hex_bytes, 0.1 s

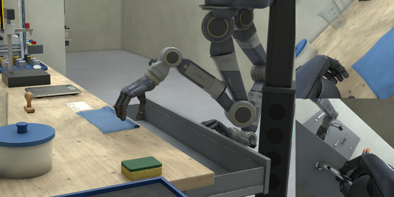R 228 613 1831, -86 32 -41, -28 -95 -15, 0, tips 17 48 118, 29 57 125, 4 48 121, -12 56 121, -27 66 109. L -53 441 1532, -9 100 -2, 96 9 27, 40, tips 15 -19 124, 21 -74 125, 4 -74 125, -12 -75 122, -27 -76 109. Camera 1401, 0 24 97, 100 -1 0

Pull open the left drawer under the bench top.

800800800800800800E257F47568227E387680980089B8168008538018018768007FF8047FE80080080095E800800800800800800800800800800800800800800800
